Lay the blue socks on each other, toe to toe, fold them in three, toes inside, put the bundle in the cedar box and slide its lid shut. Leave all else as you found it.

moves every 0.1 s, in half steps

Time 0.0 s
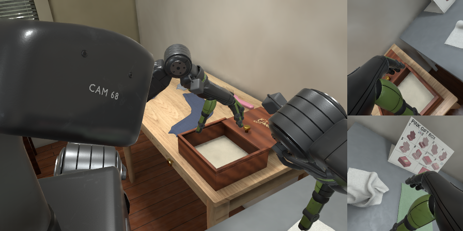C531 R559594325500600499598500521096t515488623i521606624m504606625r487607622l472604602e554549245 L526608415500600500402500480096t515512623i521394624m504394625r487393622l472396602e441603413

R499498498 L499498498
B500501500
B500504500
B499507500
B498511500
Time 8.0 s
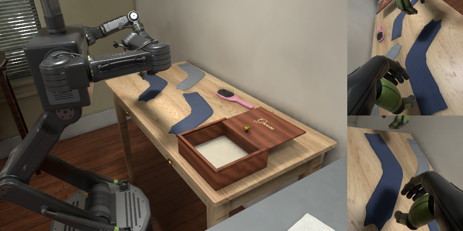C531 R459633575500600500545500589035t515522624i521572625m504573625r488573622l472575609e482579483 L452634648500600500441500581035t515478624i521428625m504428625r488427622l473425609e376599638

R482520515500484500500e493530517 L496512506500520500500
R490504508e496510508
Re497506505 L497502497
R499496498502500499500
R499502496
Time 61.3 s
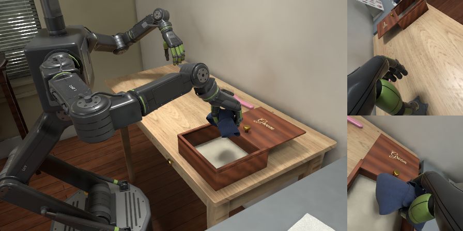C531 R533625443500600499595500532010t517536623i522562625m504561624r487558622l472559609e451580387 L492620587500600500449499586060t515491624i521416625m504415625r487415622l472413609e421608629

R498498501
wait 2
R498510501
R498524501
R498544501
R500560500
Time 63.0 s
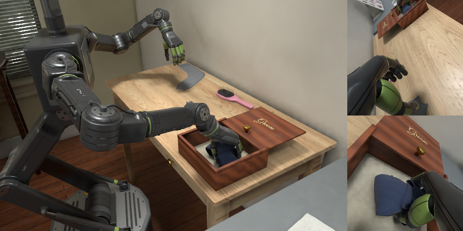C531 R534655443499600499595501532047t515517625i521580627m504578626r487579623l470582611e453587389 L492620587500600500449499586060t515491624i521416625m504415625r487415622l472413609e421608629

R503496501t500479499i500516499m500515499r501512499l502512498
R501496504t500492499i500505499m500508499r500507499l503504499
Rl501503499
R501496502
Rt500501500r500501500
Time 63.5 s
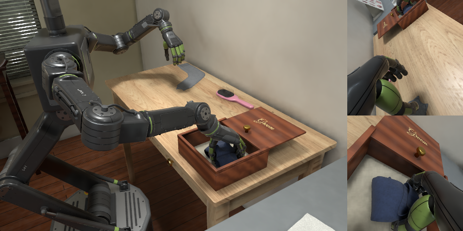C531 R534655444500600499595501532070t515504624i521589625m504589625r487589621l472591608e453588389 L492620587500600500449499586060t515491624i521416625m504415625r487415622l472413609e421608629

hold
hold
R497488499
R496474499
R496456499
R494442500
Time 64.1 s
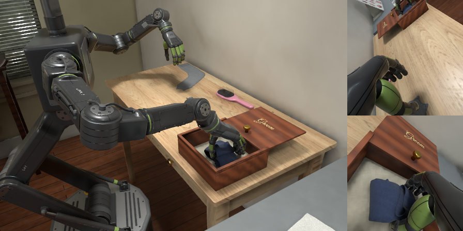C531 R534650443500600500595501532070t515504624i521589625m504589625r487590622l472592608e453586389 L492620587500600500449499586060t515491624i521416625m504415625r487415622l472413609e421608629

R496428499
R501422502
R516428510500504500500
R532444519500508500500
R547458529500512500500
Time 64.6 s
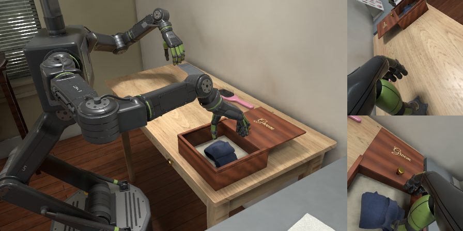C531 R537633445500600500596500529070t515504624i521589625m504589625r487590622l472592608e455582390 L492620587500600501449499586060t515491624i521416625m504415625r487415622l472413609e421608629

R557468532500514500500
R559470533500516500500e556486547
R557470532500514500500
R544474525500512500500
R532482519500508500500
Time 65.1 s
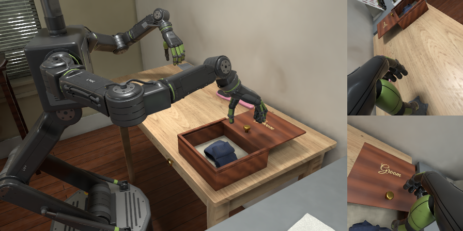C531 R552625453499600500599501517070t515504624i521589625m504589625r487590622l472592608e468579402 L492620587500600500449499586060t515491624i521416625m504415625r487415622l472413609e421608629

R516490510499504498500
hold
hold
hold
hold
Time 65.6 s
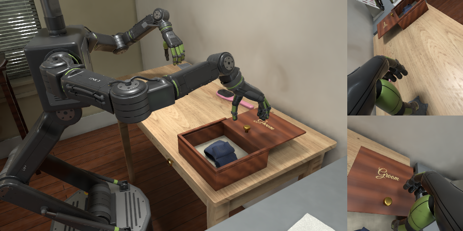C531 R555624455499600499599501515070t515504624i521589625m504589625r487590622l472592608e470579404 L492620587500600500449499586060t515491624i521416625m504415625r487415622l472413609e421608629

R499500498
hold
hold
hold
R499506504t500513500i500488500m500488500r500488500l500486501
R499518511
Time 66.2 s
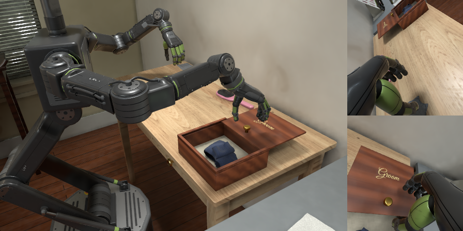C531 R555626455499600500599501515056t515511624i521582626m504583625r487583622l472583610e470579404 L492620587500600500449499586060t515491624i521416625m504415625r487415622l472413609e421608629

R500530519t500512500i500488500m500488500r500488500l500488500
R501538521t500501500i500499500m500499500l500497500
R501540515t501505500i500497500m500499500r500495500l500497500
R500536506t500507500i500490500m500490500r500491500l500493500
R498526501t500511500i500488500m500488500r500488500l500489500
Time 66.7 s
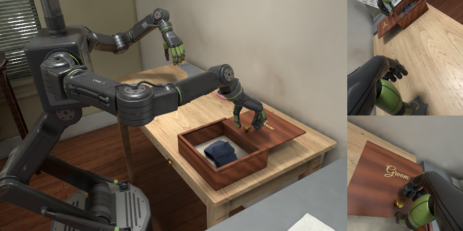C531 R555636459499600499599501515033t515522624i521570626m504571626r487569622l472572610e471583406 L492620587500600500449499586060t515491624i521416625m504415625r487415622l472413609e421608629

R496516499t500511500i500487500m500488500r500488500l500488500
R495506497t500511500i500494500m500494500r500494500l500494500
R493502498t500504500i500500499m500494500r500496500l500496500
R488502496t500500499i500496499m500499499r500496500l500496500
R482502489t500505498i499492498m500499499
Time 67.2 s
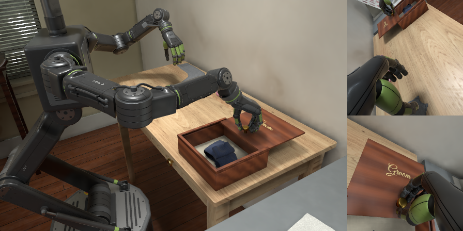C531 R554638458500600500599500515018t515530624i521564626m504562625r487558622l472560610e471584405 L492620587500600500449499586060t515491624i521416625m504415625r487415622l472413609e421608629

R467502482t501510497i499489498m500498499
R451502474t501513496m500498499
R436502466m500498499
R426502461t501513496i500489497m500497499r500498500l500498500
R423502458
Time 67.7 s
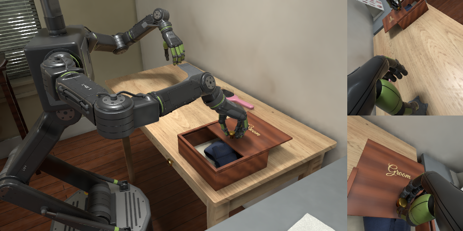C531 R539638450500600500599500515015t515532624i521563626m504561625r487556622l472558610e461584395 L492620587500600500449500586060t515491624i521416625m504415625r487415622l472413609e421608629

R423502458
R425502459
R433502463
R446502470
R458502476
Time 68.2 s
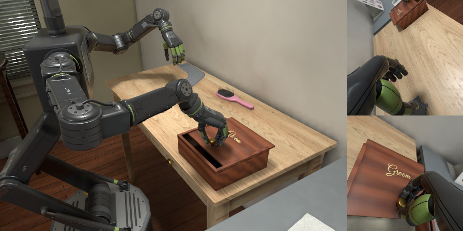C531 R523638441500600500599500515015t515531624i522563626m504560625r487555622l472557610e445582384 L492620587500600500449499586060t515491624i521416625m504415625r487415622l472413609e421608629

R469502483
R477502487
R482502489
R486502490
R487502492
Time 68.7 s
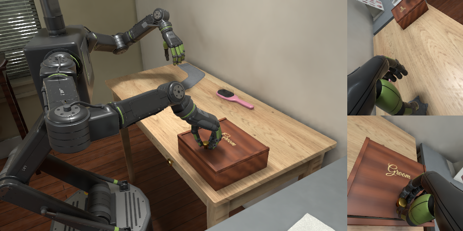C531 R518638438500600500599500515015t515531624i522563626m504560625r487555622l472557610e439582381 L492620587500600500449499586060t515491624i521416625m504415625r487415622l472413609e421608629

R487502494
R489502493
Rt502511497
R492502494
hold
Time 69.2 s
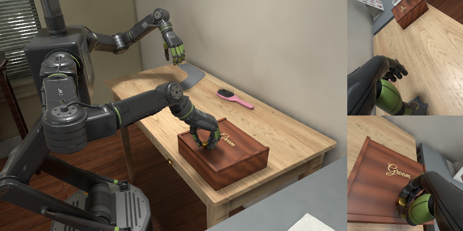C531 R517637438500600500599500516014t516534623i522565627m504561625r487555622l472557610e437582380 L492620587500600500449499586060t515491624i521416625m504415625r487415622l472413609e421608629

hold
Rt500508498m500496499
R497498499500500500500
hold
Ri498485495
hold
R498498501500500500500
Ri499487496
R497498499
hold
Ri499487496
R497500497t500504499i500494498m500499499
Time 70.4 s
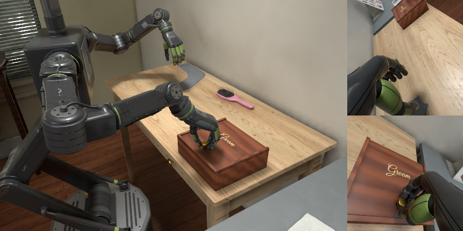C531 R517637438501600500599499516014t515533624i521564626m503560625r487555622l472557610e437582380 L492620587500600500449499586060t515491624i521416625m504415625r487415622l472413609e421608629

R494502496499504503500t500499500i500501500m500501500
R494502496499506503500t500498500i500502500m500502500r500503500l500503500
R494500496498508501500t500495500i499503500m500504500r500505500l500505500
R497498497500508500500t500488500i499509499m500511500r500518500l500516500
R497494499500508500500t500484500i499514498m500517500r500517500l500520500
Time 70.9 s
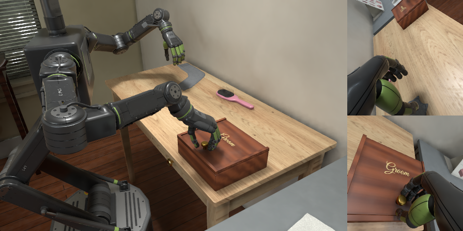C531 R516638437500600500600500510032t515524624i521573626m503569625r487567622l472569610e437582380 L492620587500600500449499586060t515491624i521416625m504415625r487415622l472413609e421608629

R498482501500506500500r501512500
R499468503500504500500i500504499m501507500r500509500l500509499
R496448501i500499500
R491430497
R485414492
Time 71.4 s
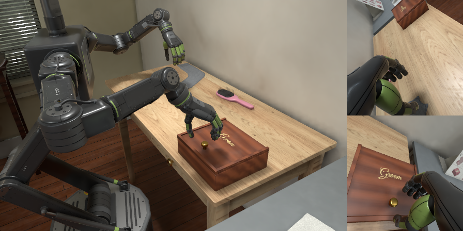C531 R515625436500600500600500507050t515514624i521580625m504580625r487579622l472582609e436580380 L492620587500600500449499586060t515491624i521416625m504415625r487415622l472413609e421608629

R480402492i500499500
R481412494
R485434494
R491460497
R496482499
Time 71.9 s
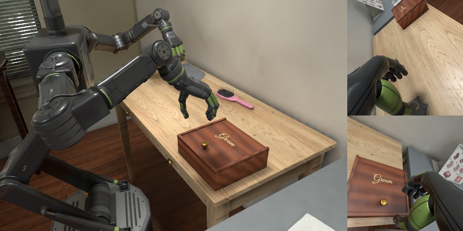C531 R511608435500600500600500507050t515514624i521580625m504580625r487580622l472582609e435578379 L492620587500600500449499586060t515491624i521416625m504415625r487415622l472413609e421608629

hold
hold
hold
hold
hold
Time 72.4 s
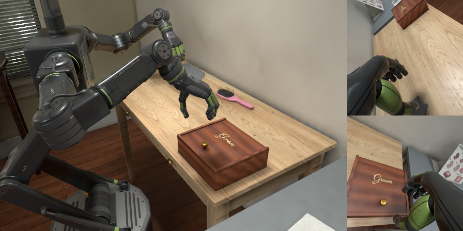C531 R512608435499600500600501507050t515514624i521580625m504580625r487580622l472582609e435578379 L492620587500600500449499586060t515491624i521416625m504415625r487415622l472413609e421608629

hold
hold
hold
hold
hold
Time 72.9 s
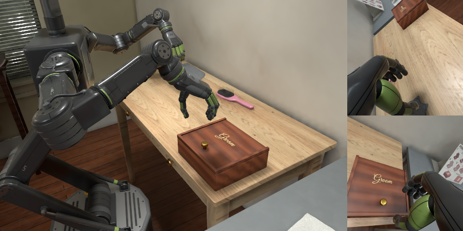C531 R512608435499600500600501507050t515514624i521580625m504580625r487580622l472582609e435578379 L492620587500600500449499586060t515491624i521416625m504415625r487415622l472413609e421608629

done
